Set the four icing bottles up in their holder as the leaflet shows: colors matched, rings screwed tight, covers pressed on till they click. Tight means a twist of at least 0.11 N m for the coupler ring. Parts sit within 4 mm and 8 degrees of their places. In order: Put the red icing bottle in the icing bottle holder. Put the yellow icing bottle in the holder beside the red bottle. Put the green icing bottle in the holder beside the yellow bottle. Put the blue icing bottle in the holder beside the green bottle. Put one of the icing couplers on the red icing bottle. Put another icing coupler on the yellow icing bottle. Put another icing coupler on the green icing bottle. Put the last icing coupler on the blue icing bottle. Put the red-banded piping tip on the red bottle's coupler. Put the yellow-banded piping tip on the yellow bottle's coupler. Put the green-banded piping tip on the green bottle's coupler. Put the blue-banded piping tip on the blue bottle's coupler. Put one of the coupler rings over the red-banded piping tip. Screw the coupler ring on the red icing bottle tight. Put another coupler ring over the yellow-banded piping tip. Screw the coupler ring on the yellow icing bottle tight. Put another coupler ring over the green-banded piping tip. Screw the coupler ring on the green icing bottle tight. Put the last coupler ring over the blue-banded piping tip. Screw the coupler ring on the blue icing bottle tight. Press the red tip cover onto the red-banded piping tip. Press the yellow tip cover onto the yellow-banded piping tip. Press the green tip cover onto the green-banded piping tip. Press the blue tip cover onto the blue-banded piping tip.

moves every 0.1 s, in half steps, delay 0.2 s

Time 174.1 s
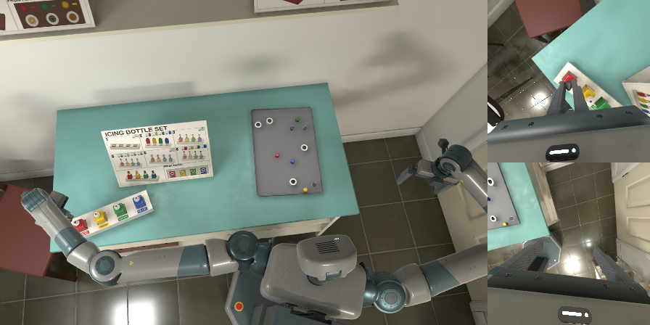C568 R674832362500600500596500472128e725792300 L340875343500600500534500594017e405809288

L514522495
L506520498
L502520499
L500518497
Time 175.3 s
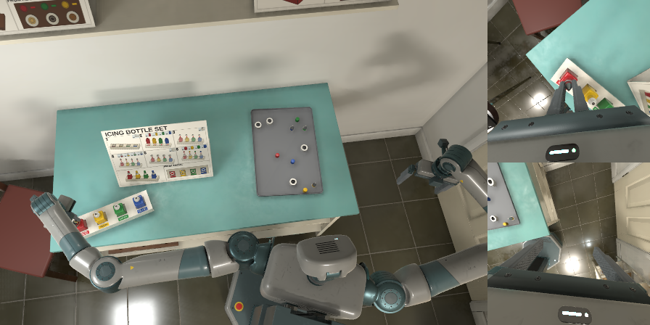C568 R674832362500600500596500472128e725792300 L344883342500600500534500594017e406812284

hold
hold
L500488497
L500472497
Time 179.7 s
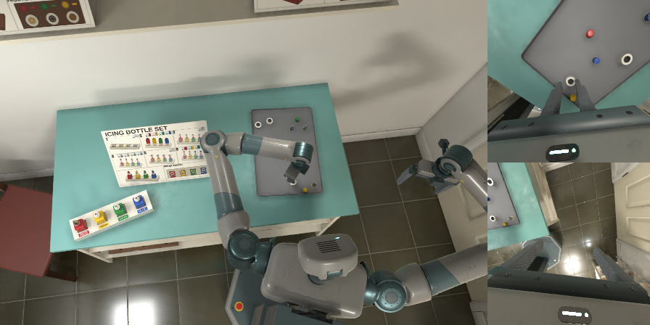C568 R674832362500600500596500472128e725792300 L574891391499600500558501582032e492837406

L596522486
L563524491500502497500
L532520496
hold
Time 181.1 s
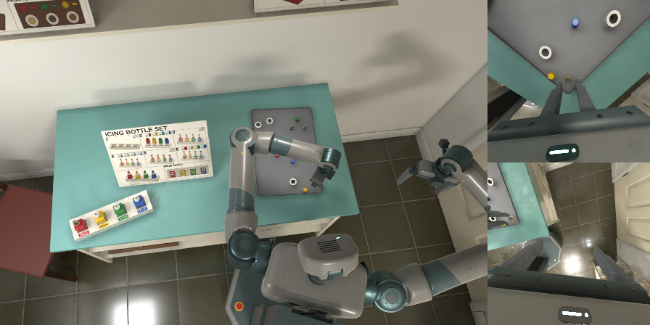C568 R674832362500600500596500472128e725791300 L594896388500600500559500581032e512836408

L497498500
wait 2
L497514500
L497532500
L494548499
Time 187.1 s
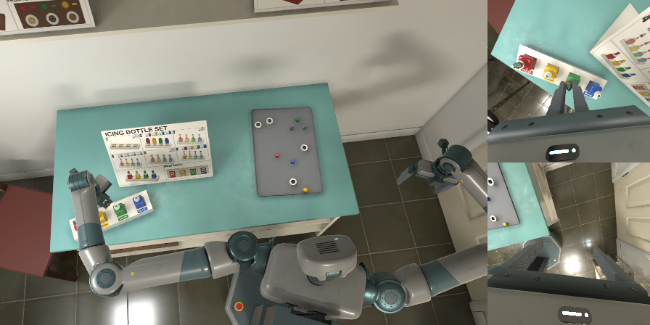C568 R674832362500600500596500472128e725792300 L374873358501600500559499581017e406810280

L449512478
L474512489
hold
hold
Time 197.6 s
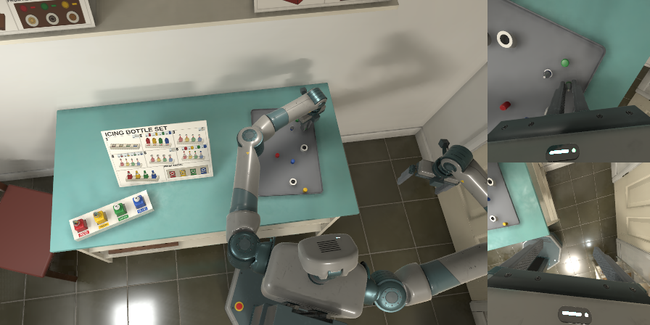C568 R674832362500600500596500472128e725791300 L588904459500600500583500556017e519836408

L405454426499498498500
L393468415
L387478412
L386482413496498501500
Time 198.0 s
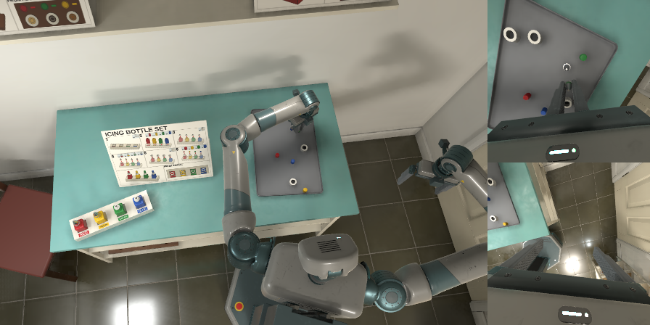C568 R674832362500600500596500472128e725791300 L576895449500600502583499556017e504833408

L384484414
L383484415
L381484416
L381484419498498501500
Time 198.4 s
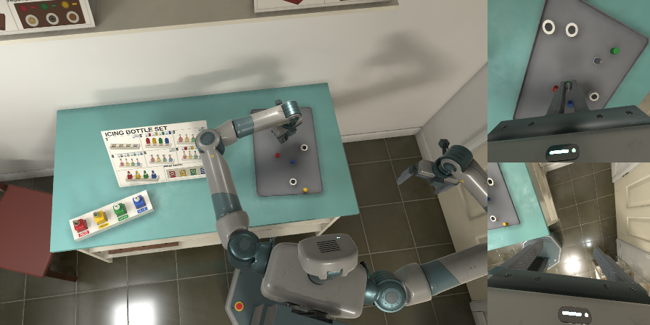C568 R674832362500600500596500472128e725792300 L557891435500600501582499557017e481833404

L379484420
L380484422
L378484423497498500500
L378484426
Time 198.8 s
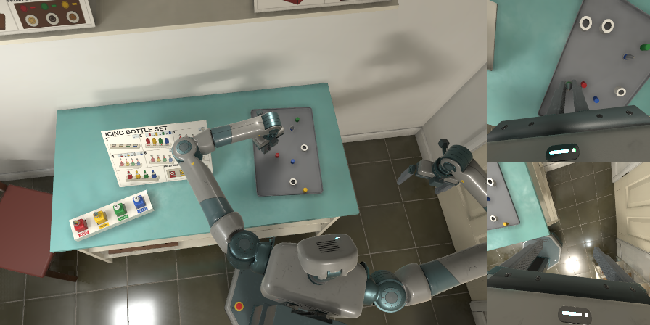C568 R674832362500600500596500472128e725792300 L537889422500600501582499558017e459832395

L376484427
L376484430497498502500e394472404
L376484430
L376484433498498501500
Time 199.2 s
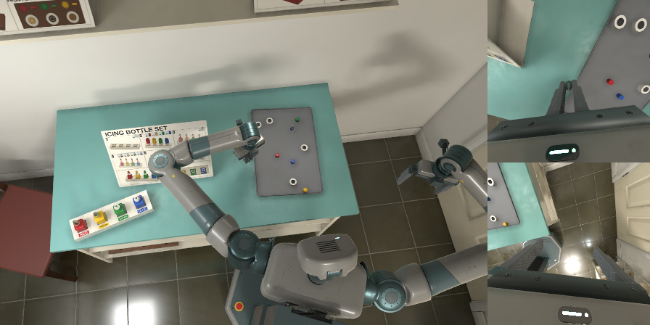C568 R674832362500600500596500472128e725792300 L517886410501600501581499558017e439829381

L374484434
L374484437498498501500
L374482437
L373482440498498501500
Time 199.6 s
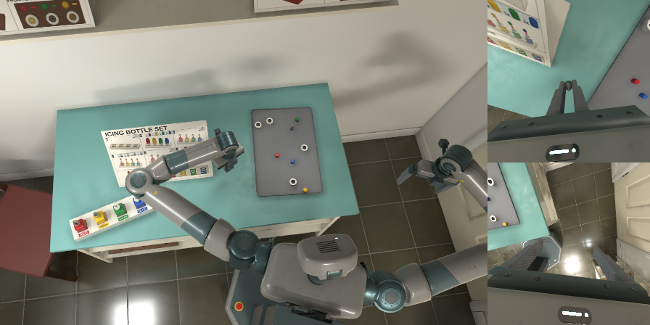C568 R674832362500600500596500472128e725792300 L495884399500600500581499559017e422824362

L372484441500498500500
L371484444
L371482446500498500500
L371482446e476472363
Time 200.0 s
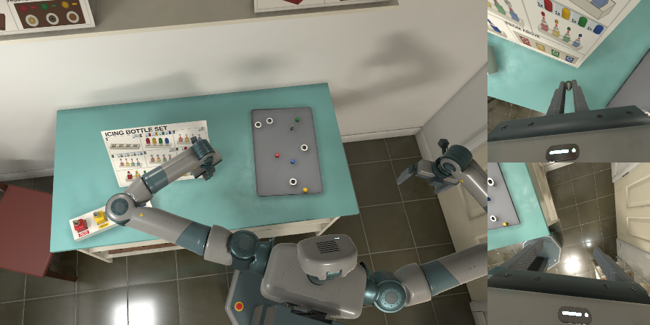C568 R674832362500600500596500472128e725792300 L474881389501600500580500560017e410818337

L369482448498498501500
L369484450
L368484453500498503500
L368484453
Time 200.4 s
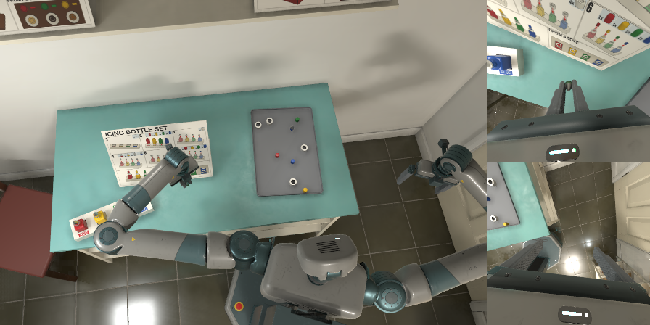C568 R674832362500600500596500472128e725791300 L451879380501600500579499561017e404812312

L368482456501498502500
L368482456e509490418
L366482457501496502500e510492430
L366484460e510496446
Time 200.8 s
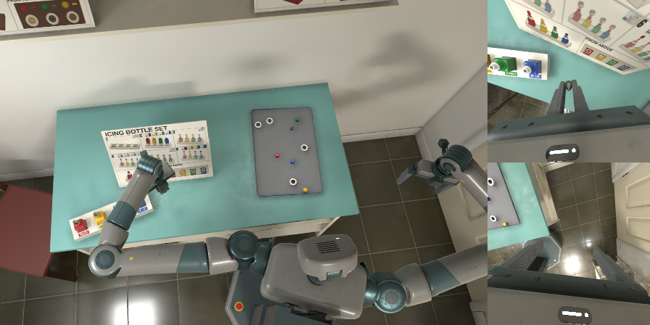C568 R674832362500600500596500472128e725791300 L429876373501600500579499562017e405808293

L365484463e507498460
L365484466e506498471
L365484466e504498482
L375488468e503498490
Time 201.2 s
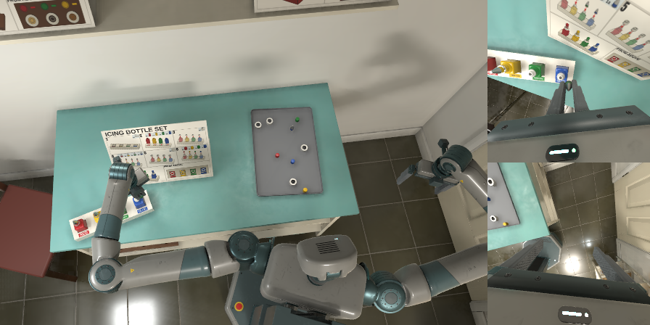C568 R674832362500600500596500472128e725791300 L403873366501600500578499563017e406807281

L391494474500498503500
L420504482
L447512489
L474512495
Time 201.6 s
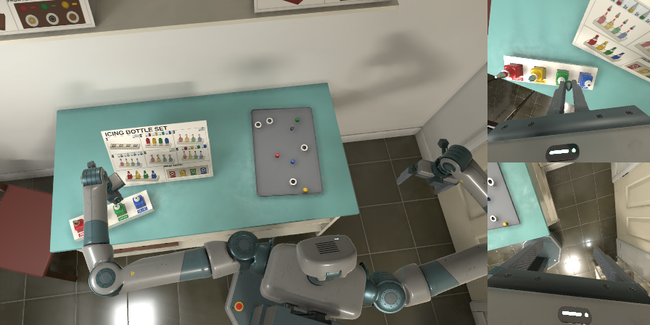C568 R674832362500600500596500472128e725792300 L385872362501600500578499563017e407807280

hold
hold
hold
hold
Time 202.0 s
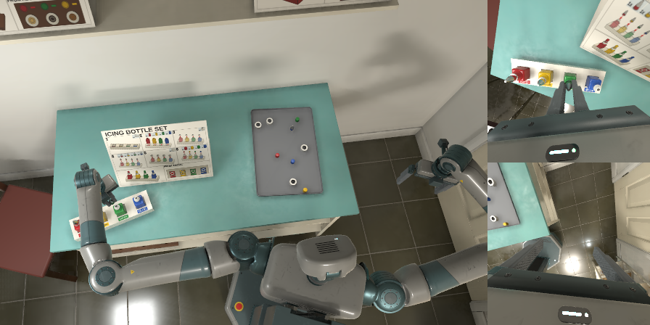C568 R674832362500600500596500472128e725792300 L380874361500600500577500563017e407807280

hold
L503498498
L506496498
hold
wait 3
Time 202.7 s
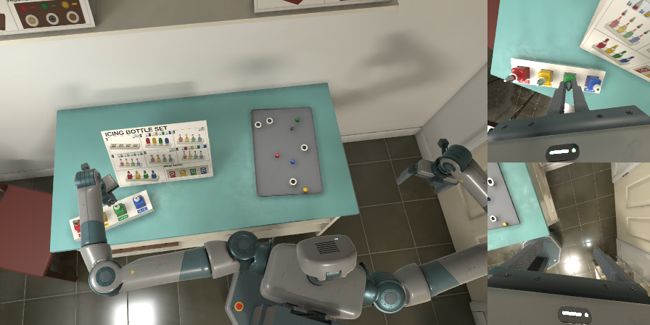C568 R674832362500600500596500472128e725792300 L380874361500600500577500563017e407807280

L507510490
L513522483
L516528481
L513526483e503512483
L507522490
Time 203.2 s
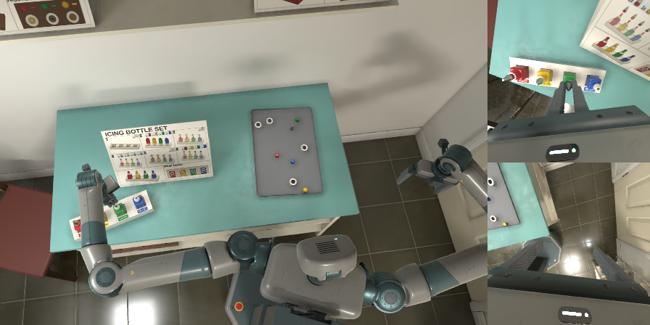C568 R674832362500600500596500472128e725792300 L382877360500600500577500563017e407807278

L504520495
L502520499
L502518499
L500512497
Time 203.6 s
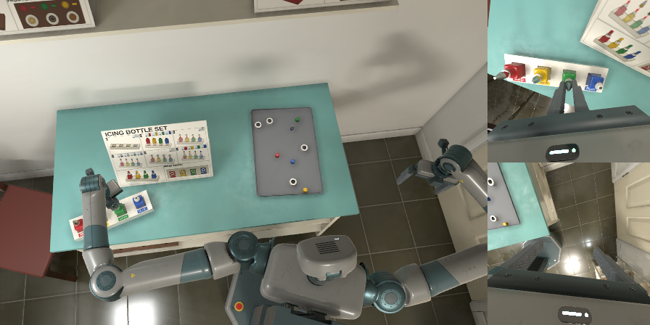C568 R674832362500600500596500472128e725792300 L383881358500600500577500563017e407809277

L500506497
hold
hold
hold
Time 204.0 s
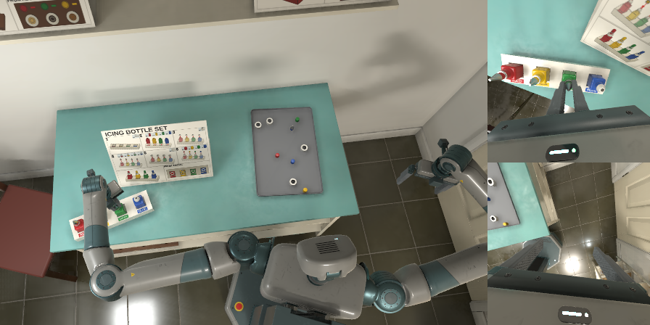C568 R674832362500600500596500472128e725792300 L383883358500600500577500563017e407809277

L500500497500502500512
hold
hold
hold
L503488498
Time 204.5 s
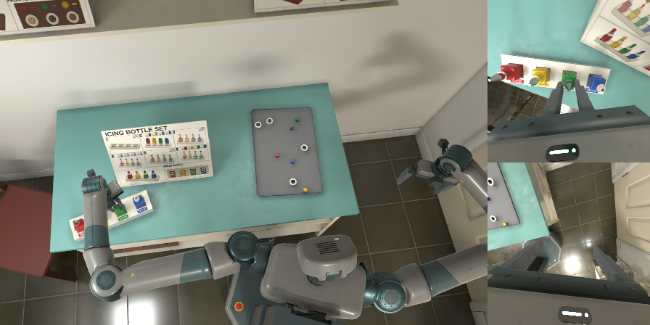C568 R674832362500600500596500472128e725792300 L383883358500600500578500563029e407809277

L502472499
L504450499
L507428500e502486499
L528424504
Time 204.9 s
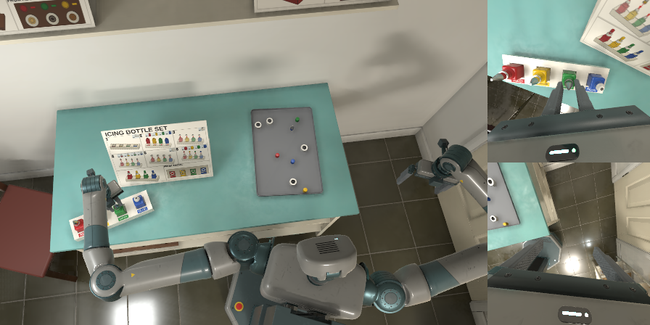C568 R674832362500600500596500472128e725792300 L383881358500600500578500563029e407809277

L560436510
L598460522
L630484531e496498515
L650502538e493504530
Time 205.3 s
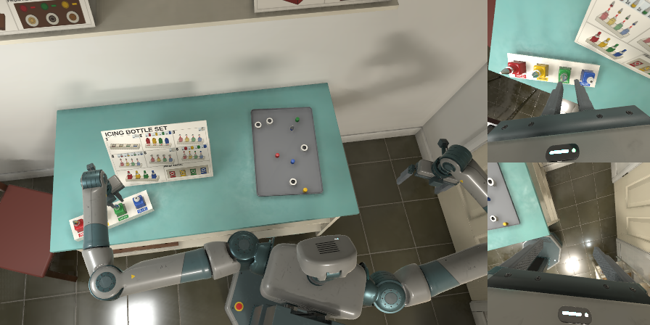C568 R674832362500600500596500472128e725792300 L391869360500600500578500563029e408805277

L660514541e489510543
L661518545500502497500
L662518547
L660518551
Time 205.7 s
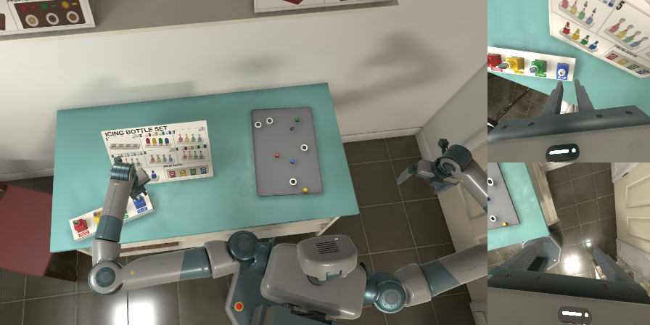C568 R674832362500600500596500472128e725791300 L413870366499600500578501563029e407806281

L659520554500502497500
L659520557e494530636
L658520559500502497500
L656518563500502497500
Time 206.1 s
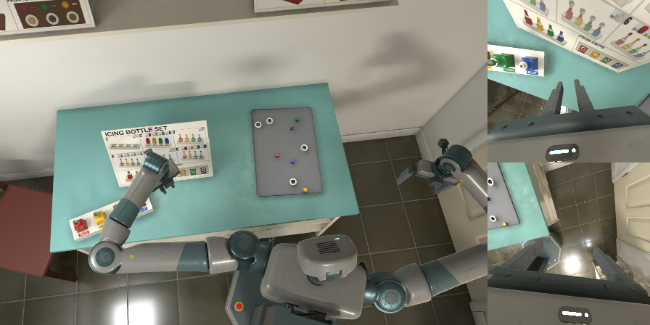C568 R674832362500600500596500472128e725791300 L440874375499600500579501562029e405807296

L652518564
L652518567
L651518570502502499500
L651518573
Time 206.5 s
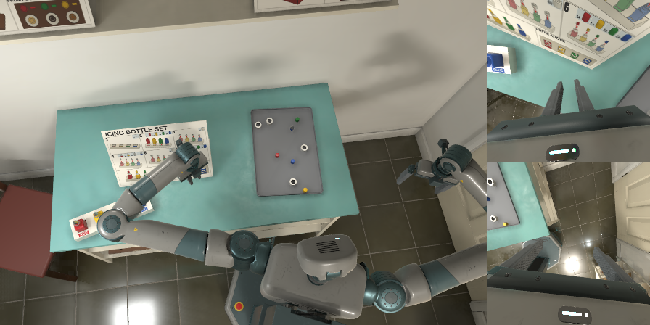C568 R674832362500600500596500472128e725791300 L466877386500600500579501561029e406813322

L649520574502504499500
L646520576
L644518580e607544652
L643518583e618534642
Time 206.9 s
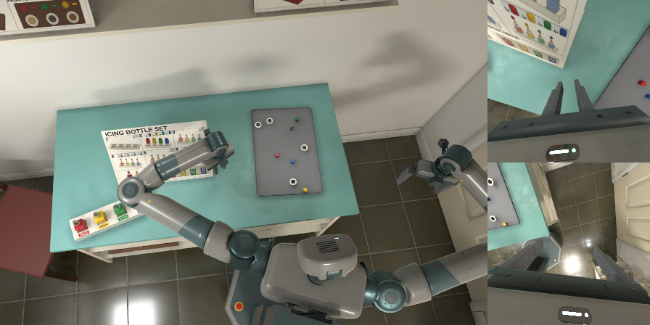C568 R674832362500600500596500472128e725791300 L494881401500600500580500560029e421824360

L640518585502502499500
L640518588
L637518590
L636518593502502499500
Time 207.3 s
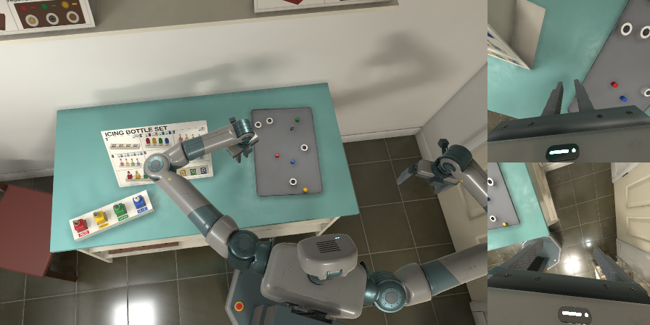C568 R674832362500600500596500472128e725791300 L518885415500600499581501559029e441830383

L633518596
L630518598
L628518602503502500500
L625518604
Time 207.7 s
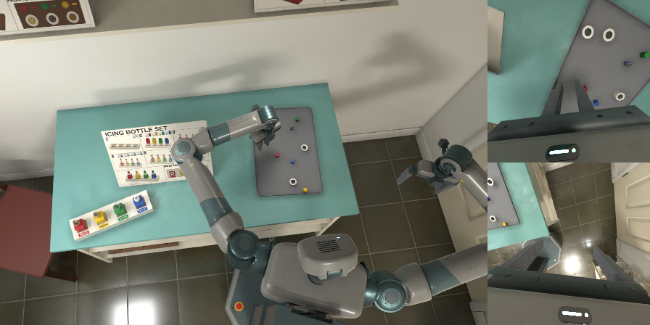C568 R674832362500600500596500472128e725791300 L542888432500600499581501559029e465834398

L622518604
L610520598504502499500
L594522587
L570524568
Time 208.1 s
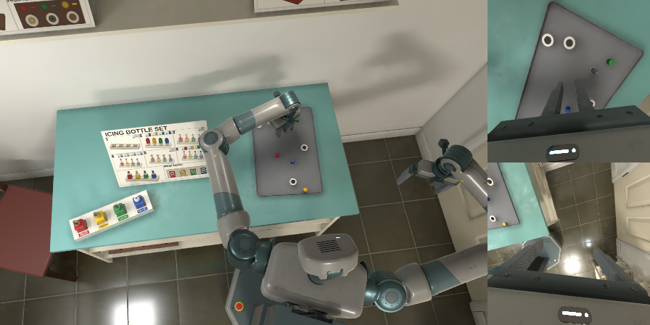C568 R674832362500600500596500472128e725791300 L561891447499600498581502558029e484834405

L543524545
L520520527
L505512514
hold
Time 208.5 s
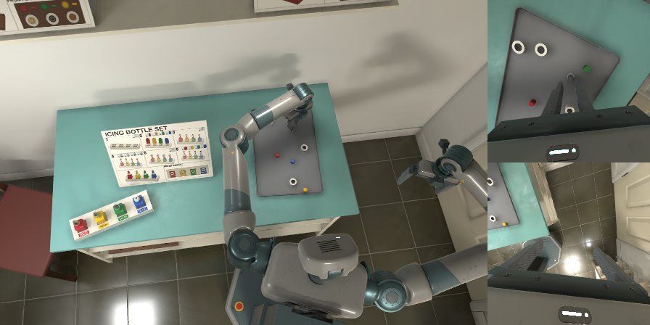C568 R674832362500600500596500472128e725791300 L573895458499600499582501557029e503834408

L497500500
hold
hold
hold
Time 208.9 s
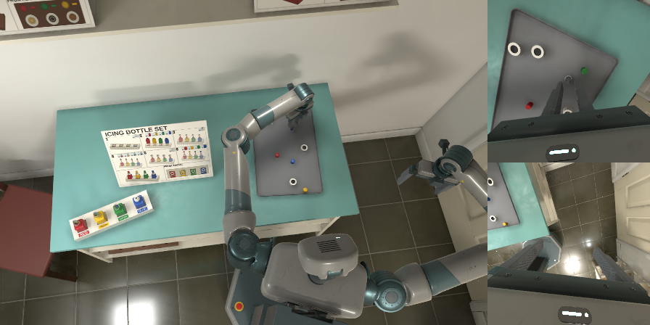C568 R674832362500600500596500472128e725791300 L573896459500600500582500557029e505834408

hold
L494498499
hold
hold
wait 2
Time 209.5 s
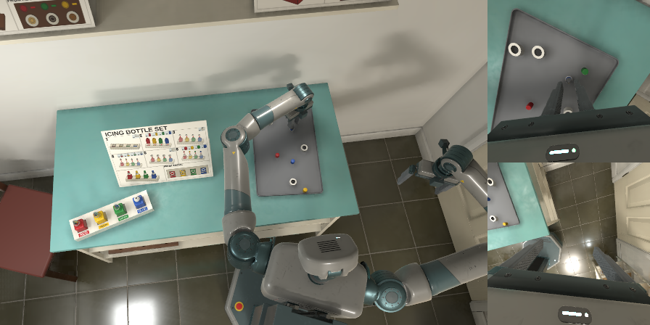C568 R674832362500600500596500472128e725791300 L573896459500600500582500557029e504835408

L498514497
L498530497
L498546497
L499550498
L499542498
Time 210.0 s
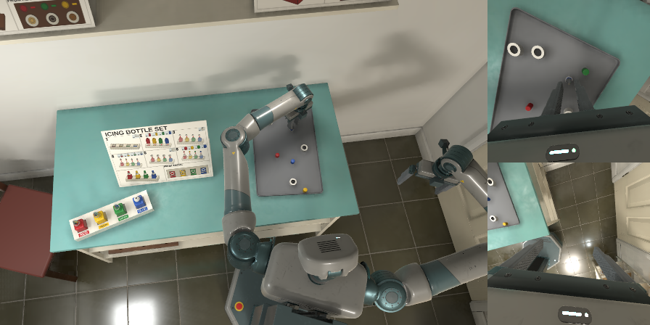C568 R674832362500600500596500472128e725791300 L573898459500600500582500557029e504836408

L499530498
L499516498
hold
hold
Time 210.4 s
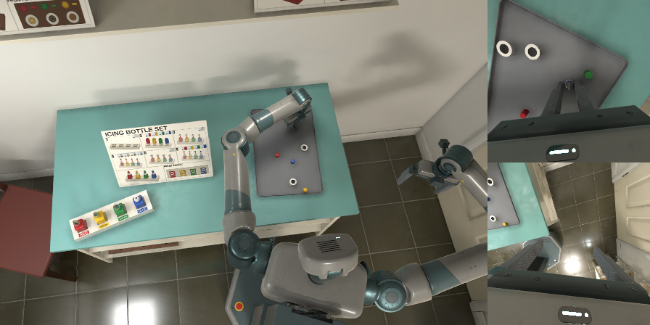C568 R674832362500600500596500472128e725791300 L573906459500600500582500557029e505839407

L498498497499500498471
hold
hold
hold
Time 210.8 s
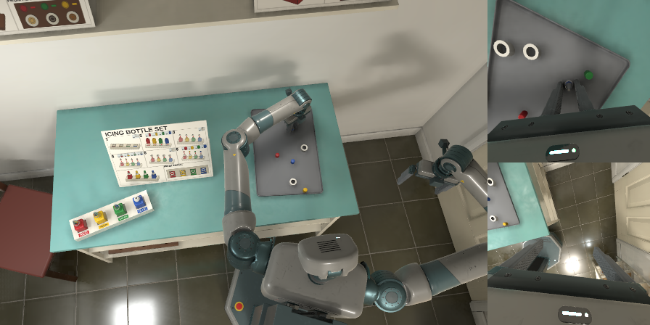C568 R674832362500600500596500472128e725791300 L573907459500600500582500557018e505840407

L497494500
L497480500
L495462496
L479444478
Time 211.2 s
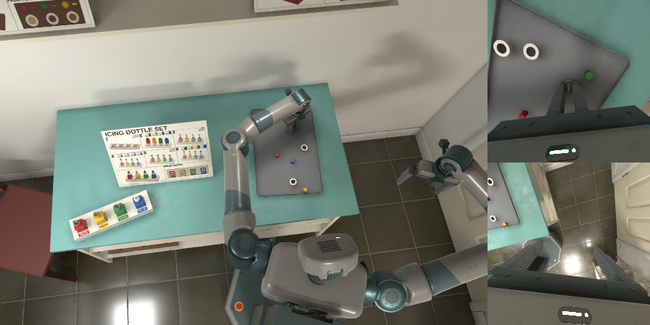C568 R674832362500600500596500472128e725791300 L573907459500600499582500557017e505840407

L457436459
L430442435500500500500
L411454419
L398466409
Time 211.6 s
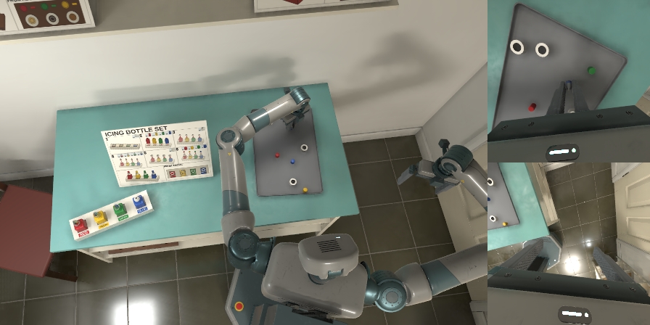C568 R674832362500600500596500472128e725791300 L569898455500600500582500557017e500837407

L391476407
L391480407
L388482409
L386482410
